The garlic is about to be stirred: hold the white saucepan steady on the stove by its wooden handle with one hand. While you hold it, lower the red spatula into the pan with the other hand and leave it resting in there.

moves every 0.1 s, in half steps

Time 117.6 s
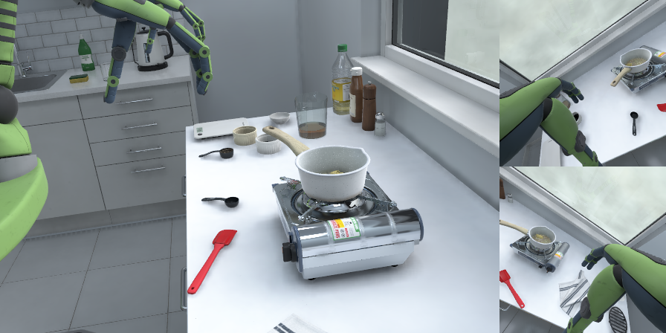C523 R465542432500600500599500513118t515472641i523610644m506610644e346489436 L448551583500600500401500487118t515527641i523390644m506390644e332487614

R498498502t500501500 L498498502m500501500
R499510508t500506502i500494500m500494500 L504502499500498500500t500495502i500506500m500506500
R499528520500504500500t500511502i500488500m500488500 L517508493498496498500t500489502i500512500m500512500
R500556535500506502500t500511504i500488500m500488500 L533518485497492495500t500489502i500512500m500512500
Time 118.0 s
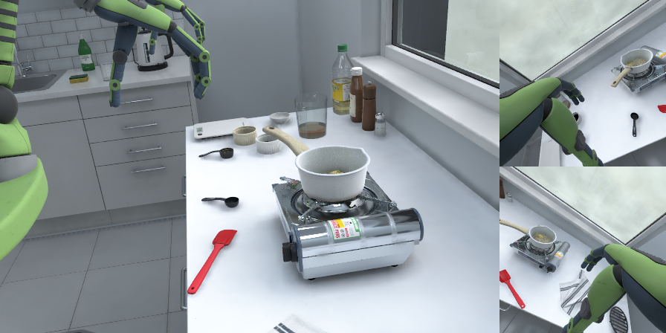C523 R465544433500600500599500513111t515478643i523604644m506604644e346489436 L449552582500600500401500486112t515523643i523396644m506396644e333487614

R502580549500510502500t500512501i500488500m500488500 L546524478495488493500t500491503i500512500m500512500
R504598562499514504500t500510500i500488500m500488500 L560532472493484493500t500490500i500512500m500512500
R505610568500516502500t500506498i500488500m500488500 L569536465493482491500i500512500m500512500
R506614572502516502500t500505499i500488500m500488500 L577540465491480490500t500495498i500512500m500512500
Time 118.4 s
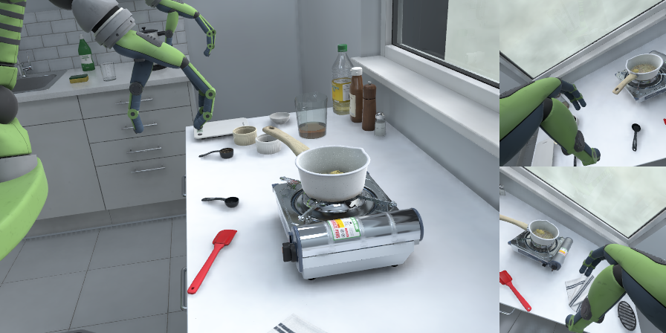C523 R466561443498600500600502504080t515491644i523586644m506587644e347490436 L460557577504600496403503477080t515508644i523414644m506414644e342489611

R504616572502516502500t500505501i500488500m500488500 L579542463491478490500t500496500i500512500m500512500
R504616574501516504500t500507499i500488500m500488500 L580540461492478488500t500493499i500505500m500505500
R504618574499516504500t500508499i500488500m500488500 L580542461492478488500t500490499i500504500m500504500
R506618574499516504500t500506500i500488500m500488500 L580542461492478488500t500493501m500502500
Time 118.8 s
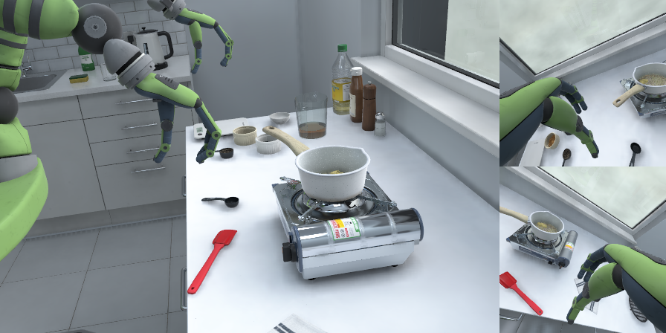C523 R467580454495600501600505495059t515497645i523571644m506572644e354491438 L473564571510599493407507465066t515503644i523422644m506422644e354492604

R506616574500516502500t500509501i500489500m500489500 L582542461492478488500
R506616574500516502500t500512502i500495500m500495500 L581542463492476488500t500495501
R504618574502516502500t500512501i500497500m500496500 L580542461492478488500
R504618574502518502500t500512501 L578546461492478488500t500496500
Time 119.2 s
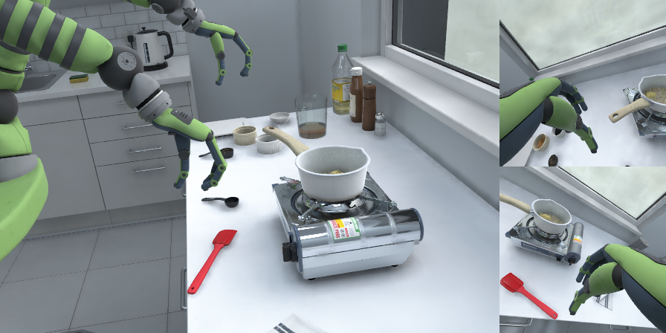C523 R468599466494600501599506487037t515511646i523563644m506563644e365493442 L487571565517598490412510453059t515497646i523423644m506424644e365497595

R504618572502518502500t500503500m500499500 L576548460492478488500t500499500i500502500m500501500
R502618571499518504500t500503500i500497499m500498499 L574552460490478488500t500496501i500504499m500502499
R502618571499516504500t500503500i500499500m500500499 L570554459492478488500t500499500i500500499m500499500
R500618571499516504500t500505500i500501500m500501500e588542576 L566558457491480490500i500499500m500499500
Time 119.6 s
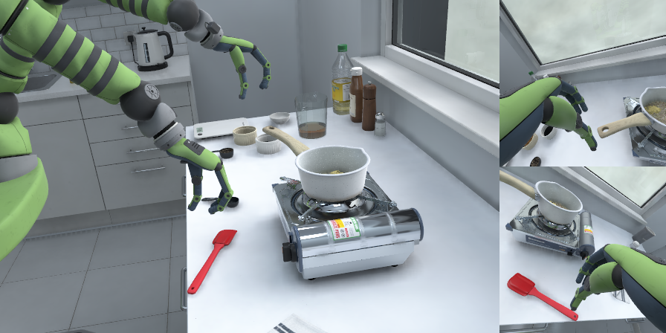C523 R469619478491600502597509477030t515516647i523561644m506562643e379498453 L500580558524596487419512442055t515495646i523425643m506424643e376505585

R498620569500514502500t500502500i500499500m500500501 L558562455493484491500
R497616564t500506501i499497499m500498500 L550564460495488493500
R495610562500506500500t499501500i500501500m500499500 L537562464
R495594554i500502500m500501500 L523554470
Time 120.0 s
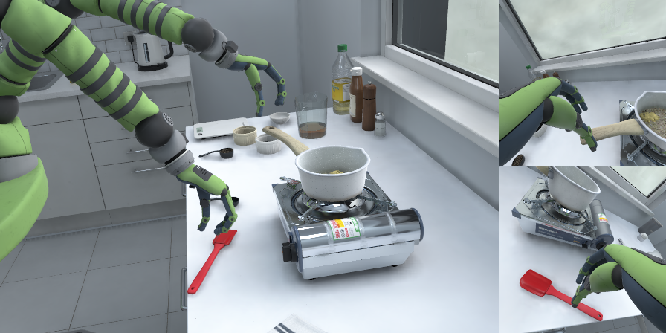C523 R469638488490600502596510472026t515520647i523561643m506561643e392505465 L508590551527595487424513437056t515495646i523424644m506424644e385514576

R493576541 L514544478
R495552528 L505530485
R495528515 L501516492
L499506496500500500500
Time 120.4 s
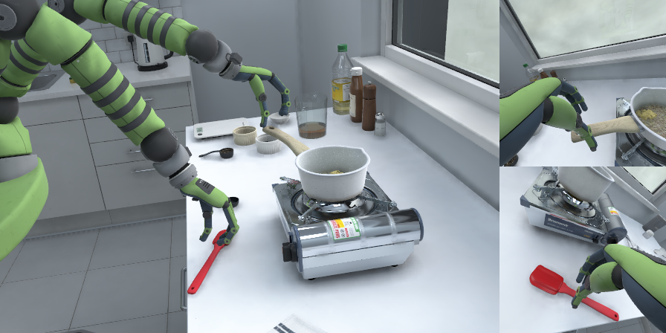C523 R469646492491600502595510472028t515519647i523562643m506563644e398511472 L510595548528595487424514437056t515495646i523424644m506424644e387517573

hold
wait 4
R496496501 L495496503
hold
hold
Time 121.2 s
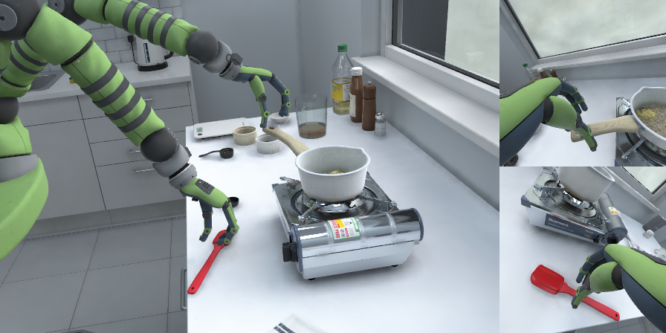C523 R468646492491600502595510472028t515519647i523562643m506563644e398511472 L510596548528595487424513437056t515495646i523424644m506424644e387518573

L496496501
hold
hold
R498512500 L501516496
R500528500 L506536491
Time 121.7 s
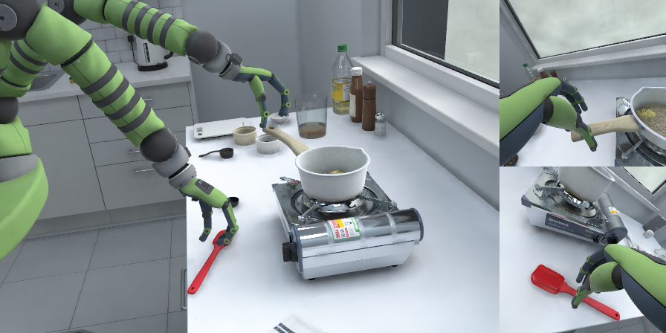C523 R468647492491600502595510472028t515519647i523562643m506563644e398511472 L510596548528595487424513437056t515495646i523424644m506424644e387518573

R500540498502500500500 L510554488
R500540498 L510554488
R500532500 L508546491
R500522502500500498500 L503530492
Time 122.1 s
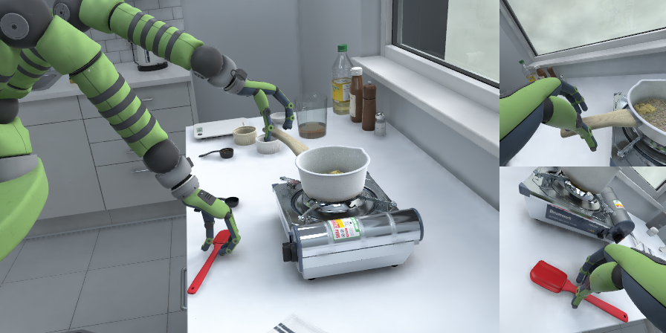C523 R469653492490599503595510472028t515519647i523562643m506563644e402515473 L512605546528595487424513437056t515495646i523424644m506424644e390522570

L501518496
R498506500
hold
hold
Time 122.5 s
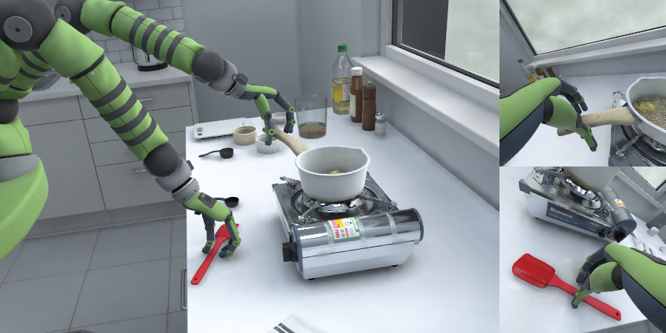C523 R469655492491600503596509472028t515519647i523562643m506563644e403516473 L512607546528595487424513437056t515495646i523424644m506424644e391524569

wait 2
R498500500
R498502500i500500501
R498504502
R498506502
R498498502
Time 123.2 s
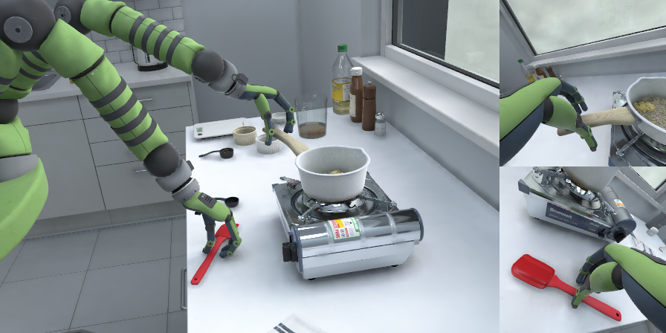C523 R469655492492600503595509472027t515519647i523561644m506562644e403516473 L512607546528595487424513437056t515495646i523424644m506424644e391524569

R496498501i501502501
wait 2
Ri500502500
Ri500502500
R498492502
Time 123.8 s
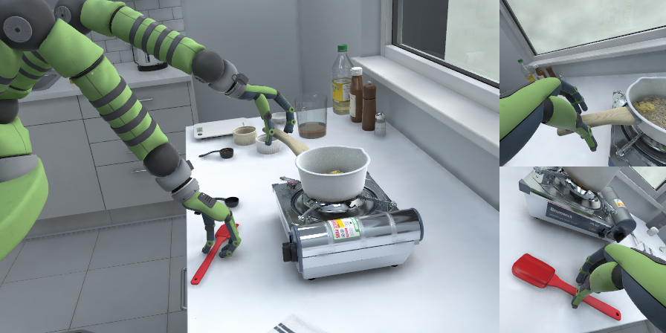C523 R469655492491600503595509472028t515519647i523562644m506562644e403516473 L512607546528595487424513437056t515495646i523424644m506424644e391524569

R497476504
R500464512
R502468535i500499500
R504486549500500502500
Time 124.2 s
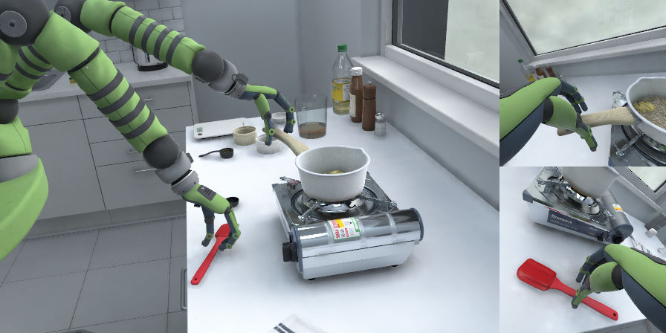C523 R469650495491600503595509472028t515519647i523563644m506563644e401514473 L512607546528595487424513437056t515495646i523424644m506424644e391524569

R504512545
R503528529
R500532514
R499522508
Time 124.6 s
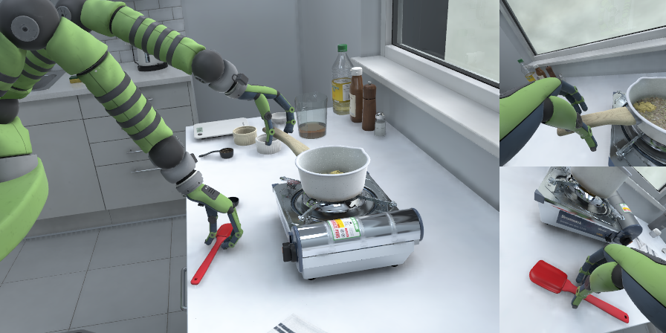C523 R470654500490599503595510472028t515519647i523562644m506563644e403517477 L512607546528595487424513437056t515495646i523424644m506424644e391524569

hold
hold
R496504501
hold
Ri500502501
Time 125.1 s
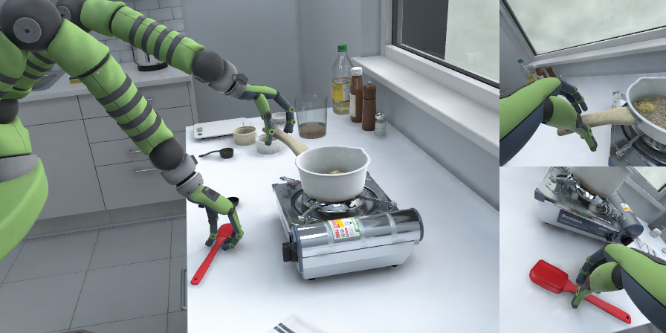C523 R470655500491600503595510472027t515519647i523561643m506562644e404517478 L512607546528595487424513437056t515495646i523424644m506424644e391524569

Rt500502500i500500501m500499500 Lt500498500i500501500m500501500
Rt500505500i500496501m500495500 Lt500493501i500507500m500507500
R496506501 L500500502t499488501i500512500m500512500
Rt500505500i500496500m500495500 Lt499488501i500512500m500512500
Rt500505500i500495500m500495500 L500500502t500488500i500511500m500512500
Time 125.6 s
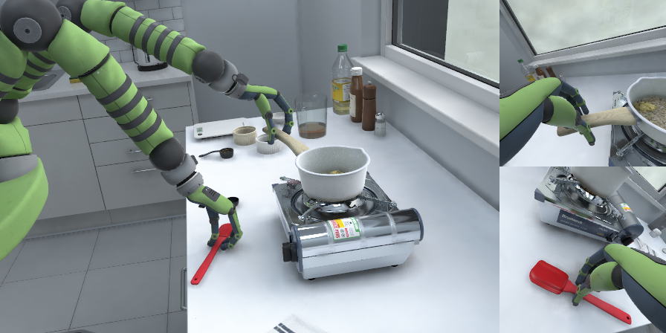C523 R470655500491600503595509472018t515524647i523557643m506557644e404517478 L512607546528595487424513437035t515484647i523435644m506434644e391524569

R494506501m500495500 Lt500501500i500499500m500499500
Rt500499500i500497501m500495500 Lt500499500i499499499m500497499
Rt501500500i500501501m501500500 Lt500494501i499502498m500498498
Rt501505500i500499499m500500499 Lt501488501i499508498m500505499
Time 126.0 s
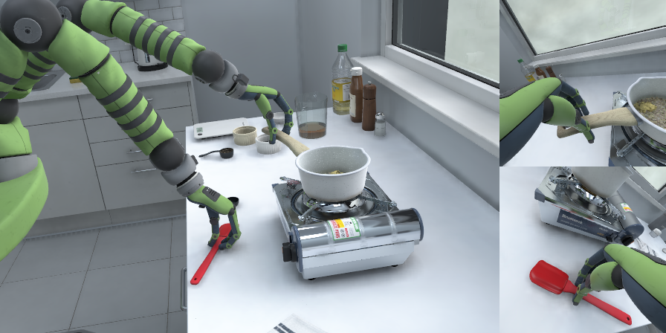C523 R470655500491600503595510472014t515524647i523553643m506553644e404518478 L512607546528595487424513437032t515482647i523436643m506434643e392524569

Rt501510500i500497499m500499499
Rt501513500i499495498m499497499
R496502501t500511500
R496498501t500511500m500496499 Lt500491500
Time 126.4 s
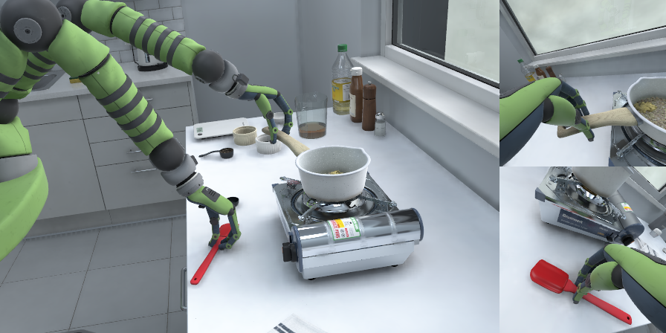C523 R470655500491600503595510472011t515527647i523553643m506553643e404518478 L512607546528595487424513437028t515480647i523438643m506436644e391524569

R496488499i499495499
R496476499t501511500
R496460499
R498448502
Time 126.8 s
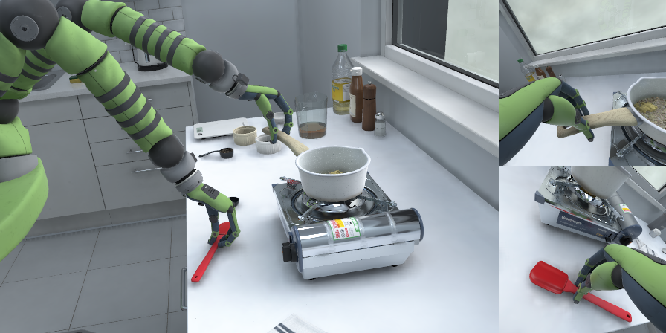C523 R470652500490599503595510472010t514528647i522552644m506553644e402516477 L512607546528595487424513437028t515480647i523438643m506436644e391524569

R498446502
R498450502
R498462500
R498472500
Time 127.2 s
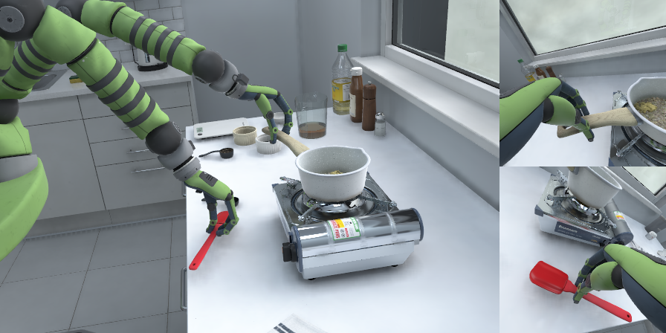C523 R470645500490599503595510472010t514528647i522552644m506553644e398511475 L512607546528595487424513437028t515480647i523438643m506436644e391524569

hold
hold
hold
hold
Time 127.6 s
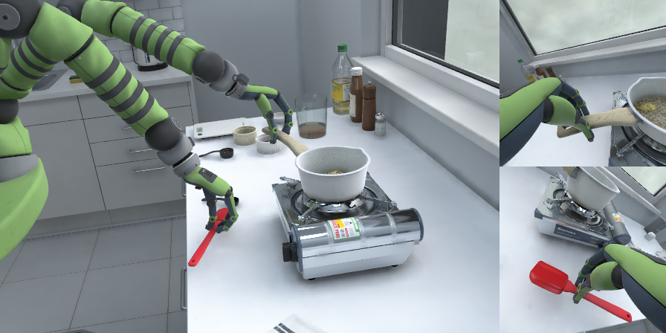C523 R470643500490599503595510472010t514528647i522552644m506553644e398510474 L512607546528595487424513437028t515480647i523438643m506436644e391524569

R507482493498494498500
R517462485495488495500
R531438473491480492500
R542422467490472490500
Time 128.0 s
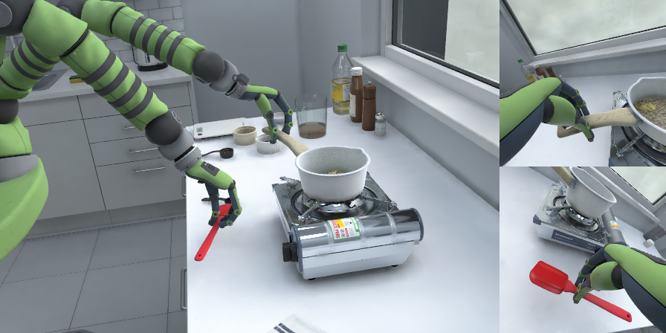C523 R473637497493600500597507478010t514528647i522552644m506553644e396509472 L512607546528595487424513437028t515480647i523438643m506436644e391524569

R555412465488466486500
R563408466486462485500
R572406470487460483500
R579408475484460485500
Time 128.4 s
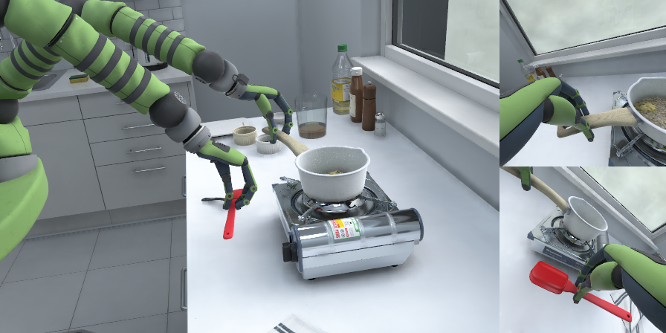C523 R484623491502600492600498499010t514528647i522552644m506553644e392505465 L512607546528595487424513437028t515480647i523438643m506436644e391524569

R586412482485460483500
R589416487485460483500
R594420494487460483500
R598426499487460483500
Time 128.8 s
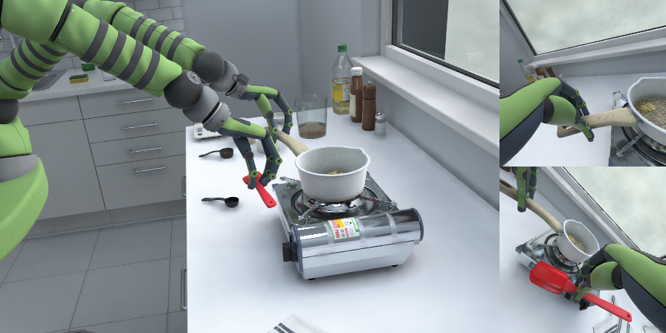C523 R500610489513598485597491521010t514528647i522552644m506553644e392506460 L512607546528595487424513437028t515480647i523438643m506436644e391524569

R601430503485460483500
R602434507485458483500
R604436510485458483500
R606438510485458483500
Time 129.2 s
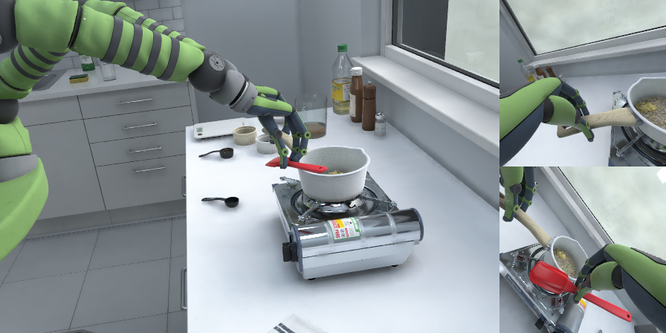C523 R518599490525595481589486544010t514528647i522552644m506553644e398513454 L512607546528595487424513437028t515480647i523438643m506436644e391524569

R607442512485460483500
R607452516487460483500
R603480526487460483500
R596512535487460483500
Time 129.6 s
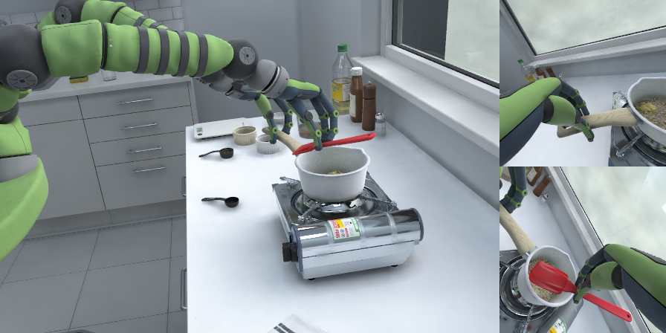C523 R536593493537591481575483563010t514528647i522552644m506553644e409528450 L512607546528595487424514437028t515480647i523438643m506436644e391524569

R576550541486462485500
R553574544488468488500 Lt501491500m500504498
R534582540491478490500
R519574534495488493500
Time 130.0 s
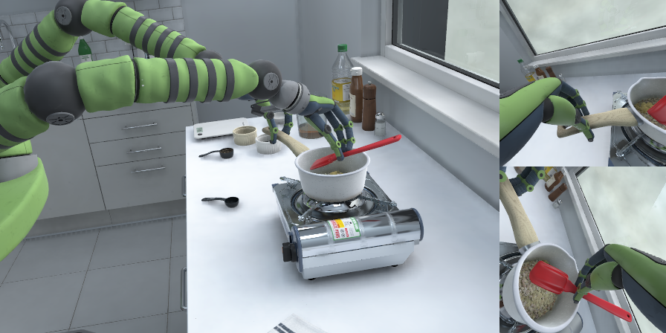C523 R546604499545588482563483576010t514528647i522552644m506553644e418544452 L513607546528595487424513437028t515481647i523438643m506437643e391524569

R510556522
R504540515
R499528506
R497520504
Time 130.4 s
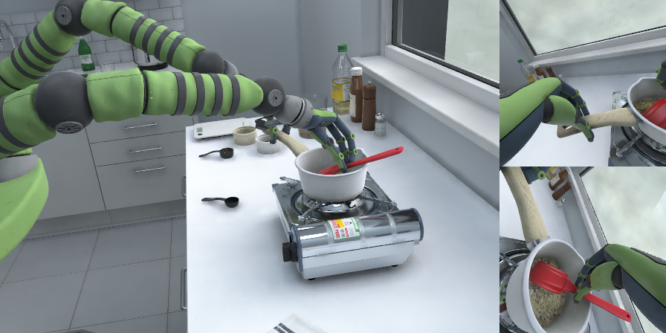C523 R547611501546587483562483577010t514528647i522552644m506553644e420549454 L512607546528595487424513437028t515481647i523438643m506437643e391524569

hold
hold
hold
hold
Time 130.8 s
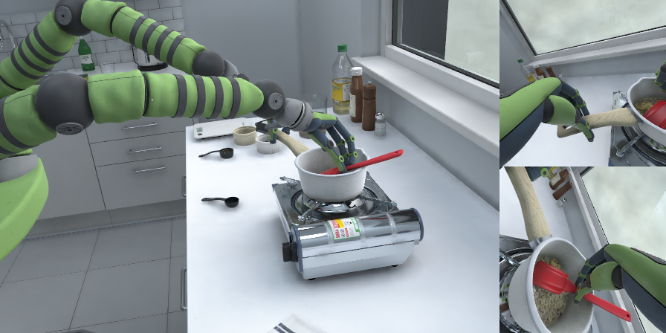C523 R547612501546587483562483577010t514528647i522552644m506553644e420549454 L512607546528595487424513437028t515481647i523438643m506437643e391524569

hold
hold
R495498503
hold
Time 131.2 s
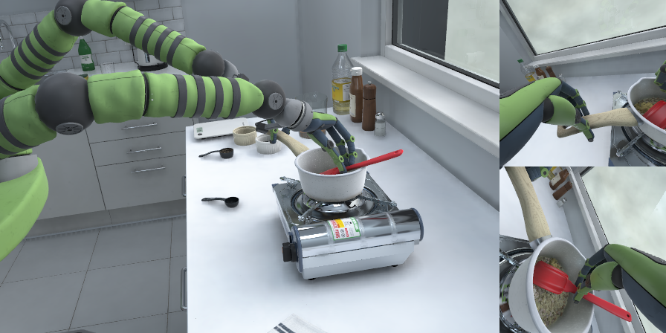C523 R547612502546587483562483577010t514528647i522552644m506553644e420549454 L512607546528595487424513437028t515481647i523438643m506437643e391524569

hold
hold
hold
hold
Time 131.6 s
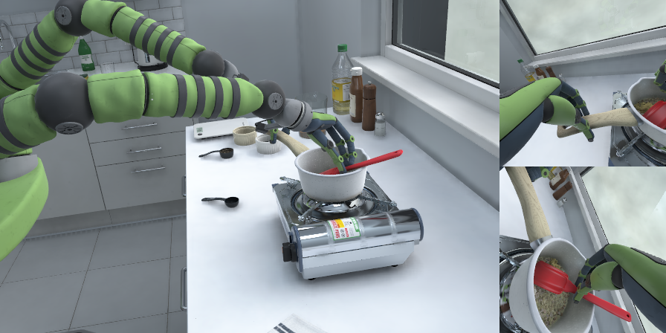C523 R547612502546587483562483577010t514528647i522552644m506553644e420549454 L512607546528595487424513437028t515481647i523438643m506437643e391524569

hold
hold
hold
Rt502510500i500495498m499495498
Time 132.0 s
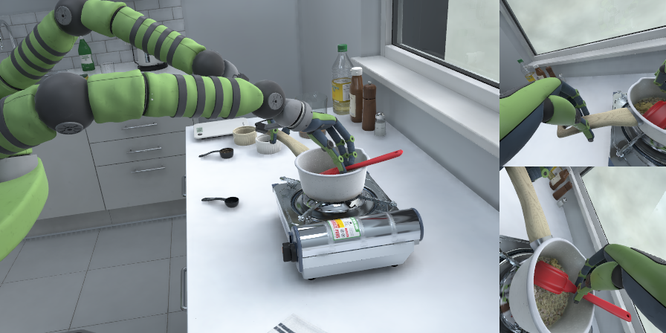C523 R547612502546587483562483577010t514528647i522552644m506553644e420549454 L512607546528595487424513437028t515481647i523438643m506437643e391524569

hold
hold
hold
hold
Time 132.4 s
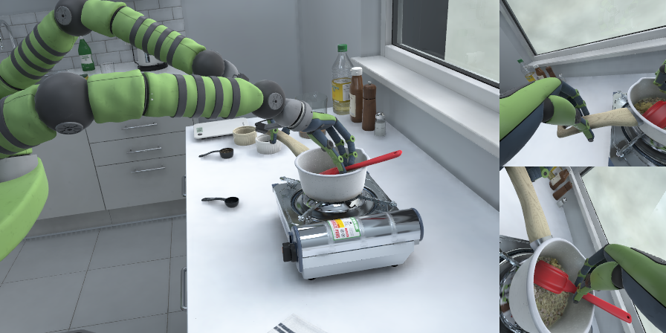C523 R547612502546587483562483577010t515527647i523552643m505553644e420549454 L512607546528595487424513437028t515481647i523438643m506437643e391524569

hold
Rt500507500i499497499m500497499
Rt500502500i500499500m500499500
Rt500499500i500501500m500501500
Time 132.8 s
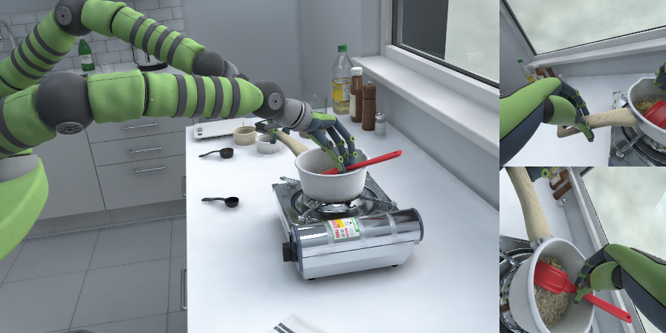C523 R547612502546587483562483577012t515526647i523553644m506553644e420549454 L512607546528595487424513437028t515481647i523438643m506437643e391524569

Rt500499500i500501500m500501500
Rt500498500i500502499m500502499
Rt500498501i500503500m500503500
Rt500493500i500508500m500508500
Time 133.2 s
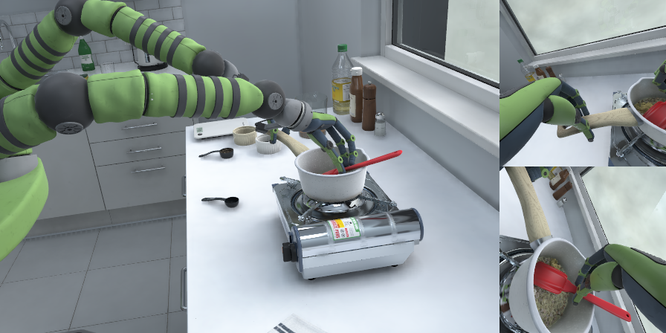C523 R547612502546587483562483577017t515524647i523556643m506556644e420549454 L512607546528595487424513437028t515481647i523438643m506437643e391524569

Rt500492500i500509501m500509500
Rt500495499i500507500
hold
R496494501
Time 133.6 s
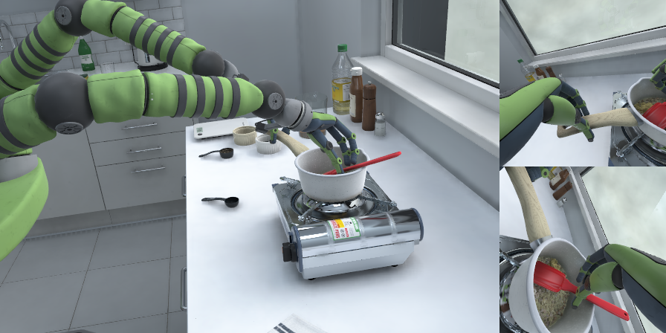C523 R547612502546587483562483577031t515518647i523564644m506564644e420549454 L512607546528595487424513437028t515481647i523438643m506437643e391524569

R491480505t500499500
R483460507
R474434510 Lt502490501m500504498
R464412510e476448486
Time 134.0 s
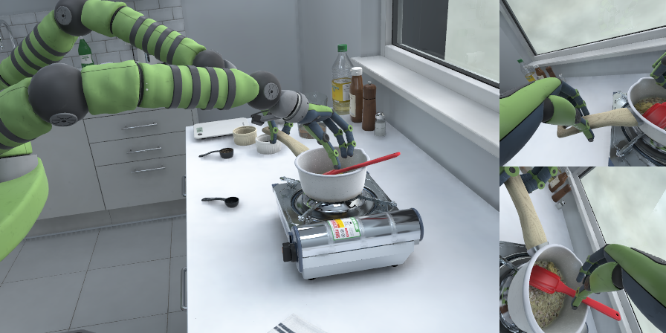C523 R544606503546587483562482577032t515517647i523564644m506564644e419545454 L512607546528595487424513437028t515480647i523438643m506437643e391524569

R449396501e464430475
R433390487
R419396464
R408408446
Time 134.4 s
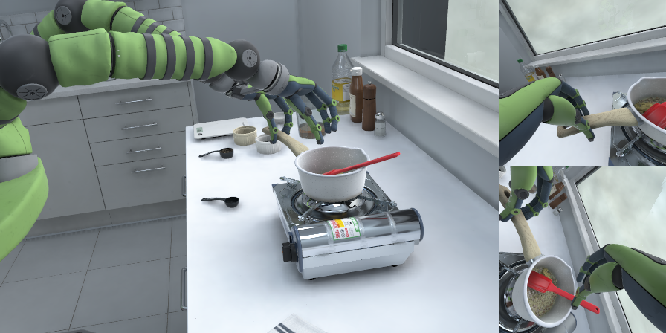C523 R534589500547587483561482577032t515517647i523564644m506564644e411532448 L512607546528595487424513437028t515480647i523438643m506437643e391524569

R404420431
R403428427
R409434430
R417442437
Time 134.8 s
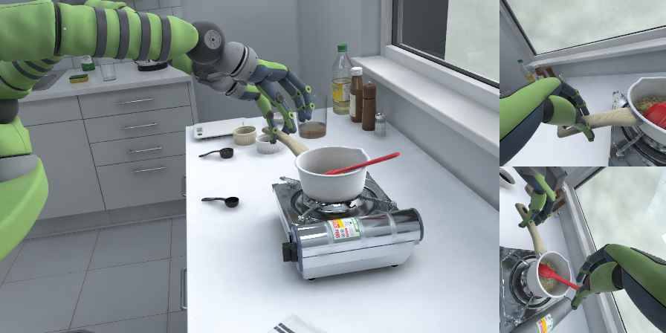C523 R521579489547587483561482577032t515517647i523564644m506564644e396517437 L512607546528595487424513437028t515480647i523438643m506437643e391524569

R432452450
R448464463
R467476478
hold
